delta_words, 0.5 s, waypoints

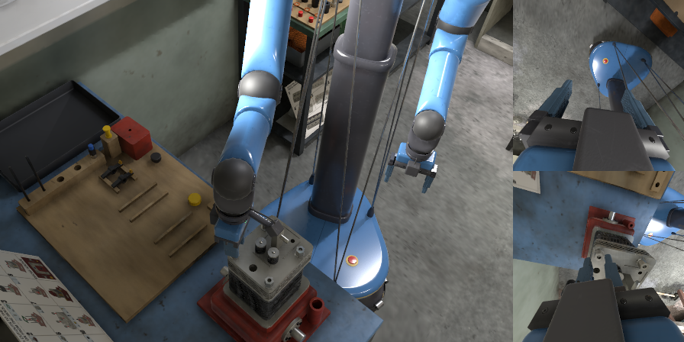R -26 954 570, 0 100 0, 32 0 95, 24. L 439 1148 895, 0 100 0, -93 0 36, 94. Base. Camera 2040, 2 78 63, 100 -2 0

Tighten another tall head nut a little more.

R right 20 up 12 near 19 ccw 33 L right 0 tipaway 0 B500500500
